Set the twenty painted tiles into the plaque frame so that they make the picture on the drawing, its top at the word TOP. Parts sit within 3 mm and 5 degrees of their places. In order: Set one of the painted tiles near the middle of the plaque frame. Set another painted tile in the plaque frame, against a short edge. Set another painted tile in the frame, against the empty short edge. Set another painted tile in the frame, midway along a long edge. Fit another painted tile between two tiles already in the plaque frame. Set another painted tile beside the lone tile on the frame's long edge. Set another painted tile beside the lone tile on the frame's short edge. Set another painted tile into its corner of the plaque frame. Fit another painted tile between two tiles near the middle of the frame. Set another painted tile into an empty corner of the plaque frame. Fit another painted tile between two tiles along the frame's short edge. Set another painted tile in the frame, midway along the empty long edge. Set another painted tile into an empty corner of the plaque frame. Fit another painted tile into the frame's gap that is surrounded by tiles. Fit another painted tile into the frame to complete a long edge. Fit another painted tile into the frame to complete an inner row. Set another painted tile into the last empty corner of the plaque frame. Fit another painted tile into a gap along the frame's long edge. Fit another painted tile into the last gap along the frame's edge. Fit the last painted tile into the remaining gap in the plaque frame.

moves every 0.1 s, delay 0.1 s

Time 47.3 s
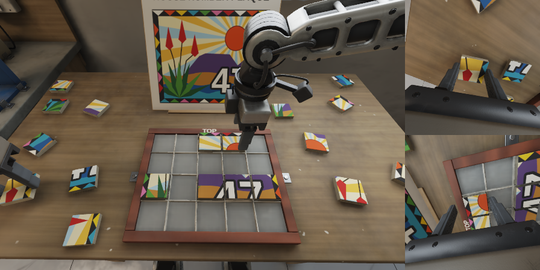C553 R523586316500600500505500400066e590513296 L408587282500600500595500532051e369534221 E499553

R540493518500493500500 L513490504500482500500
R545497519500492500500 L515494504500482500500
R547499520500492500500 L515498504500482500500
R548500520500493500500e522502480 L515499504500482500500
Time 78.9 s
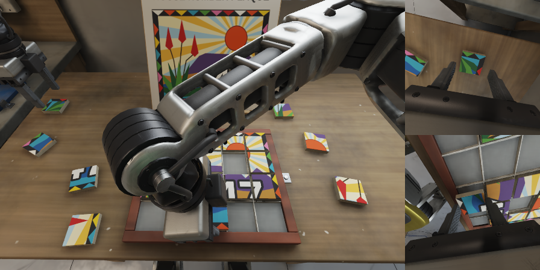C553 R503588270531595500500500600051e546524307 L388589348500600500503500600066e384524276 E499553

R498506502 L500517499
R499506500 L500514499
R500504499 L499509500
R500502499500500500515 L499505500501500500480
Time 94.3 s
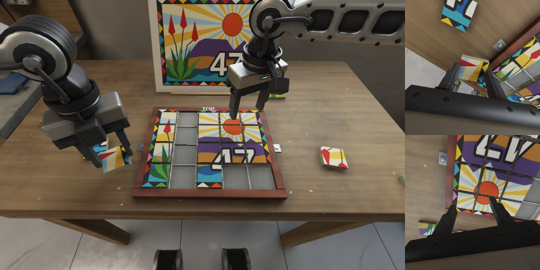C553 R527584331500600499411500454066e590522298 L455583298505599490586501551051e386517278 E499553

R517500519501481500500 L520500521500483499500
R518500520501481500500 L520500521501483500500
R518500520500481500500e503499498 L521500521501483500500
R517500520500481500500e500499500 L521499522500483500500
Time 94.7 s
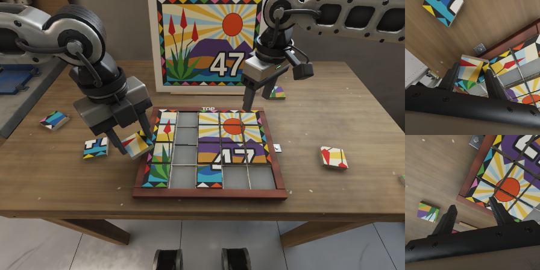C553 R535584340500600499428500430066e592522297 L464584307508599492570500572051e394516286 E499553

R517500520500481500500e500500500 L520499522500482500500
R517500519500481500500 L520500521501482499500
R517500519501482501500 L520500521501483499500
R517500520501482501500 L520500521500483500500
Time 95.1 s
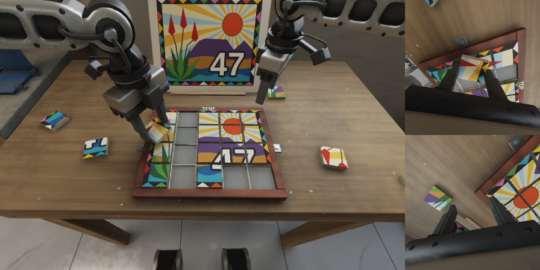C553 R543584348500600500450500413066e592523297 L473583317510599495548500588051e402516292 E499553

R518501520500481500500 L521500521500483500500
R517503520500481500500 L521502521500483500500
R516505519501481500500 L520504521501483500500
R516507518501481500500 L518506519501482500500e520499509
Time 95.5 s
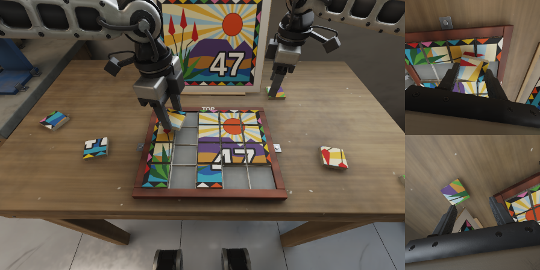C553 R550585357500600500477499403066e591525298 L482584326511599497524500597051e412516297 E499553

R514508515500482500500 L515508517500483500500e519500508
R510507511500485500500 L512507513500486499500
R506505508501488500500 L508505508501490499500
R503503504 L504502504501494500500
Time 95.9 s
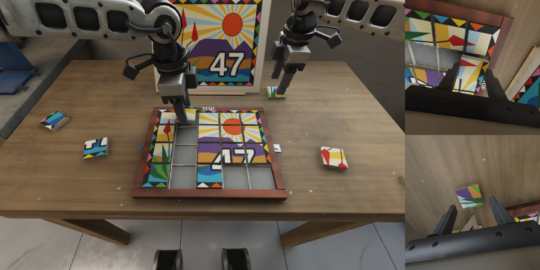C553 R555588362500600500500500400066e589527299 L487587332512599500502500600051e418517300 E499553

R501501501500498500500
hold
hold
R500507500 L499504500
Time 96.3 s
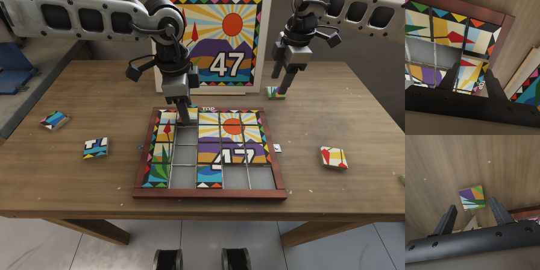C553 R555588363500600500502500400066e588527299 L488588332512599500500500600051e418517300 E499553

R501514500500500499500 L498508500500501500500
R501516500 L499510501
R501512500 L500508502
R501508500 L500506501
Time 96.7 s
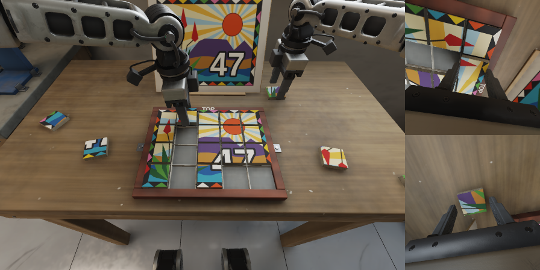C553 R556594363500600500502500400066e588530299 L487591333512599500501500600051e419519301 E499553

R501505500500500500480 L500505500500500500515
hold
hold
R499500500
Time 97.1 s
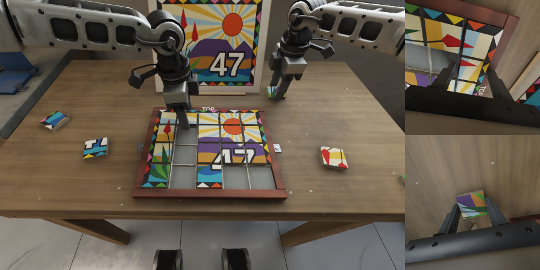C553 R556595363500600500502500400051e588530299 L487593333512599500501500600066e419520301 E499553

hold
R500500500501500500495
R500500500
R500500500500500500500
hold
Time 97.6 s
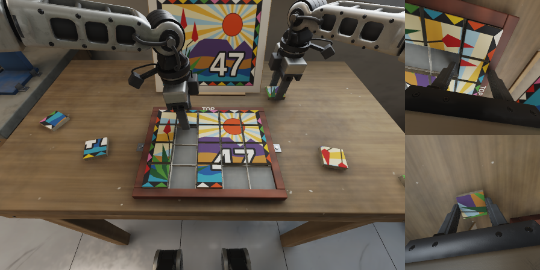C553 R556595363500600500502500400051e588530299 L487593333512599500501500600066e419520301 E499553

hold
R500495500 L500495500499500500500
R499489499 L499489500
R495482495 L493485500500501500500
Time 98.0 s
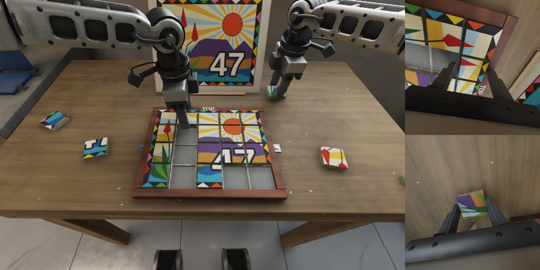C553 R555593363500600500502500400051e588529299 L487590333512599499501500600066e418519301 E499553

R489479490 L484485500500503501500
R481480484 L473487500500505501500
R474485478 L464490500500506501500
R467490473 L456494500500507502500
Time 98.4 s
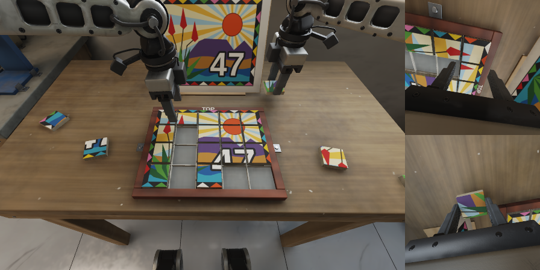C553 R548585356500600500502500400051e590525298 L476585333510599499507500600066e410516296 E499553

R463494469 L451497500500507502500
R462497467499501500500 L449499500500507502500e467498478
R462499467 L449500500500507502500
R462500468e491495504 L449500500500507502500
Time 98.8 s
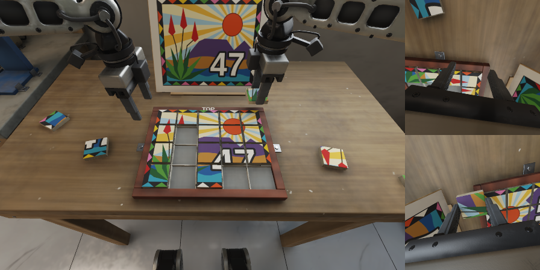C553 R531584342501600500501500400051e589524299 L454584333508600499518500598066e396516287 E499553

R463500468e487495506 L448500500500506502500
R462500468e485498507 L448500500500506502500
R462499468500501501500e481496508 L449500500500507502500
R462500468e477498509 L449501500500507502500
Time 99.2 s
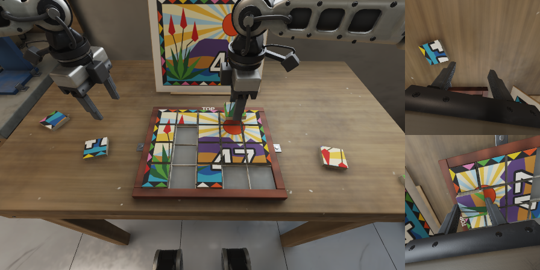C553 R515584328500600500501500400051e581522302 L431584332505600498528500596066e385518277 E499553

R462500468e474499509 L449501500501507502500
R462502468 L449503501501507502500
R463505468 L450505500501507502500
R467507471499501500500 L455507500501507502500
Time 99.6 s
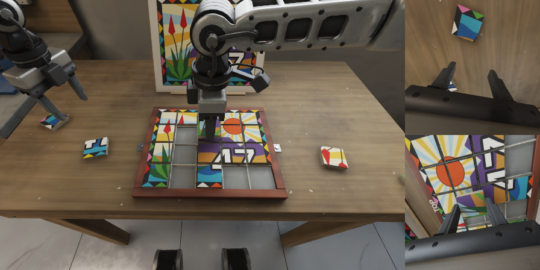C553 R498585313500600500500500400051e569522306 L409585332503600499538500592066e378520268 E499553

R471508475 L460508500500506502500
R478507482 L470508501500505502500
R485505488 L480506501501504501500
R493502493 L490503500
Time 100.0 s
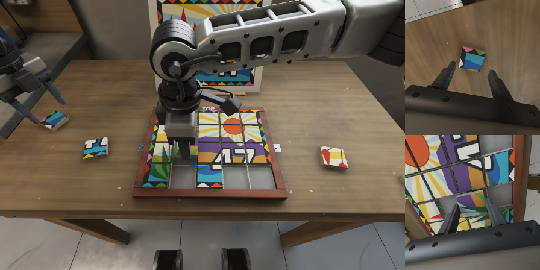C553 R488588305500600500499500400051e559523307 L395588332501600499546500589066e376523264 E499553

hold
R500500500
hold
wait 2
R501503500501500500500 L501507500
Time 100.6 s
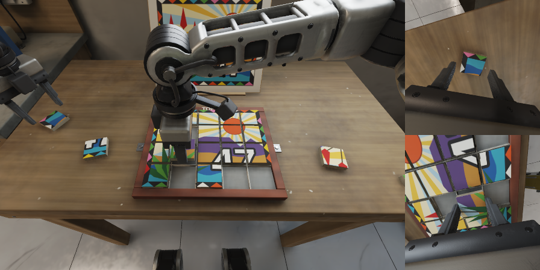C553 R487588304500600499500499400051e559523307 L395588332500600500546500589066e376523264 E499553

R501507501 L501514501500501501500e502500504
R501509501 L500516500
R500508501 L500513500
R500507500 L499509500
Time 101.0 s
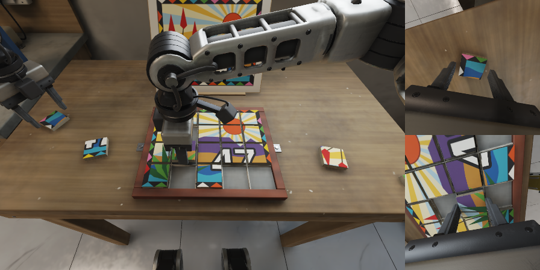C553 R488591305500600500500500400051e559525307 L395594332500600500547501588066e376524265 E499553

R500505499500500500515 L499504501500500500480
L500502500
L501501499
hold
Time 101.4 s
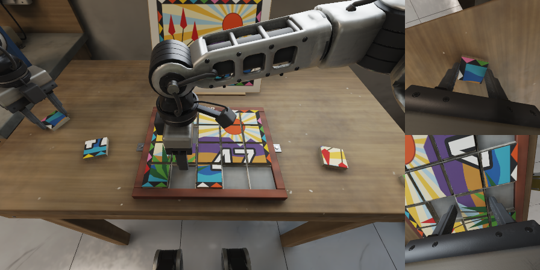C553 R488592305500600500499500400066e559526308 L394595333499600500547500588051e377524265 E499553

hold
L500501500500500500495
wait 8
R500495501 L500496500
R501490501 L501490500501498499500
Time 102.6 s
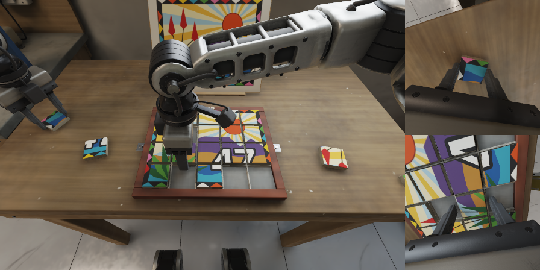C553 R488592305500600500500500400066e559525307 L395595332499600499547501588051e377524265 E499553

R508486499 L507482498501494499500
R516485497 L515477495500491500500
R527487496 L524479493500487500500
R536490495 L532484490500483500500
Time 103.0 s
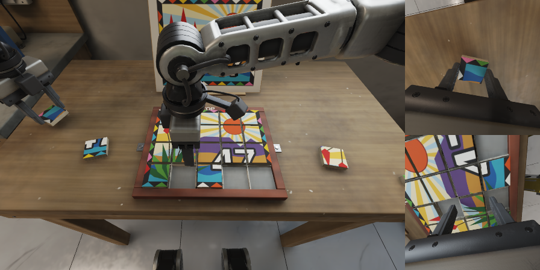C553 R495586304500600501499501400066e566522306 L401587331500600501534499594051e376522263 E499553

R544494494 L540490487500481500500
R549496493 L545494486500481500500e505493508
R551498492 L546497486499481500500e508492513
R552500492 L546499486499481499500e509493514
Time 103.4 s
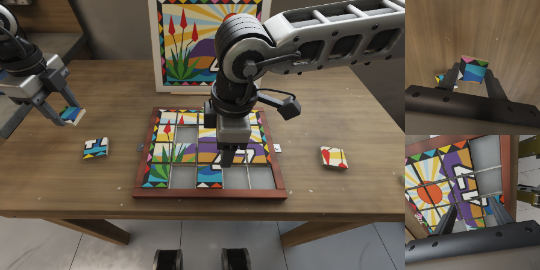C553 R515584301500600501499501400066e587521299 L420584325499600500506500600051e378519267 E499553

R552501493499501499500 L547500485500481499500
R551500493e547499464 L547500485500480500500
R551500493 L546500486500480500500
R551500492500500500500 L546500486500481499500
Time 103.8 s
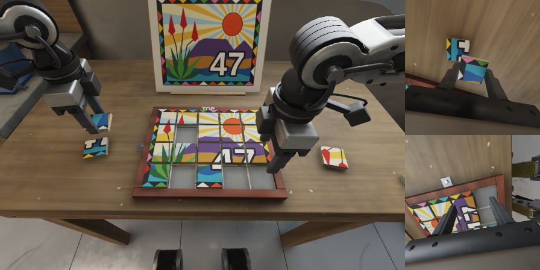C553 R538584298500600500499500400066e608521283 L440584319499600500477500597051e384516275 E499553

R552500492 L546500486500481499500
R552500493 L546500485500481500500e526490525
R551500493 L546500485500481500500
R552500492500501499500 L547499486500481500500
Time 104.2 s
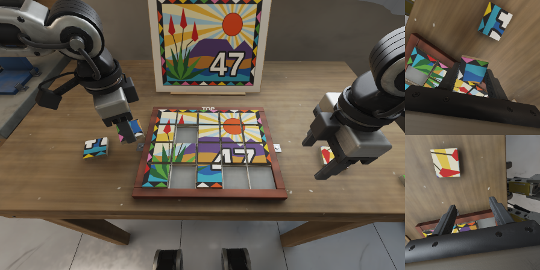C553 R561584294499600500499500400066e624525259 L460584312500600500451499587051e395513286 E499553

R552500492 L547499486500480499500
R552500493 L546500485500480499500
R551500493 L546500485500481499500
R551501493 L546500486500481500500
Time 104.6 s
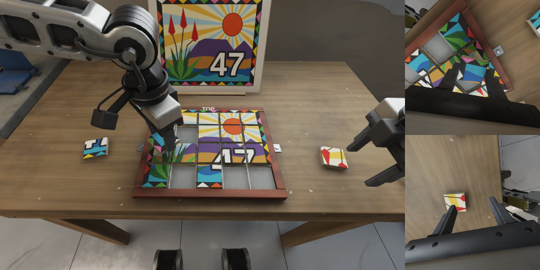C553 R584584291500600500498500400066e628530234 L481584306500600500428500569051e412511296 E499553

R551503493500501500500e498509461 L546500486500481500500e546493515
R551505493e496508465 L546500485500481500500
R546507493e495507475 L546499486500481499500
R540508494 L546500486500481499500
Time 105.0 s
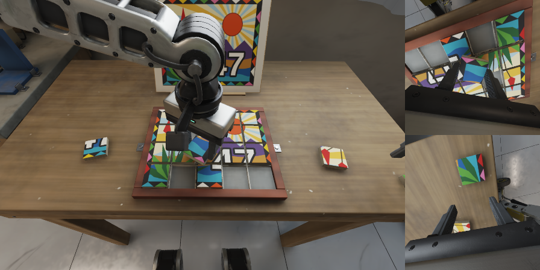C553 R605586288499600500497500400066e627533219 L501584300500600500411500546051e432509302 E499553

R530507496 L546503485500481499500
R521505497 L546505485500481500500
R510503499 L541506487500481500500
R503501500 L535507489500482499500
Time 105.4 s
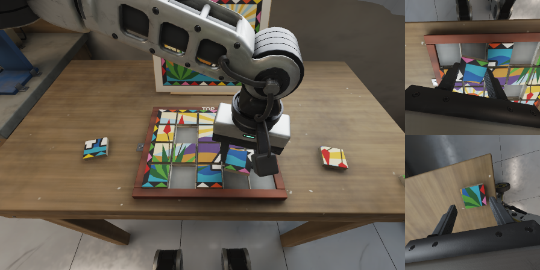C553 R615588287500600500497500400066e626534215 L521586293499600500402499518051e453510302 E499553

L527507492500485499500
L518505495500488500500
L509502498
hold
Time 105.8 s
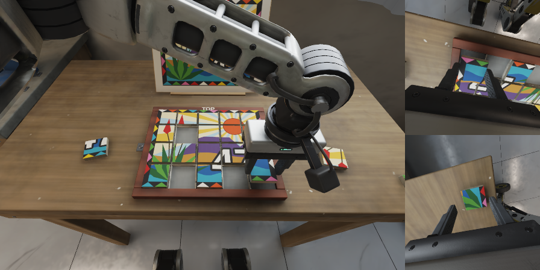C553 R615588287500600500497500400066e626534215 L530588291500600500400500501051e462511301 E499553

L500500500500500499500
hold
hold
R500507498500501500500 L500504498500500501500
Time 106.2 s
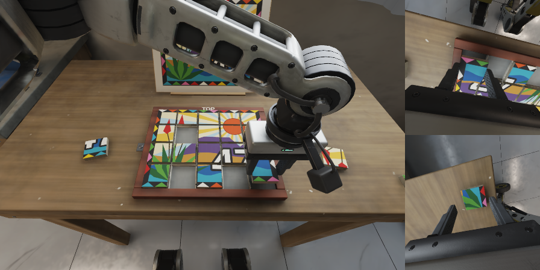C553 R615588287500600500497500400066e626534215 L530588291501600500400501500051e461511301 E499553

R500514497 L500508497
R500516497 L501509497
R500513498 L501508497
R501508499 L501506498
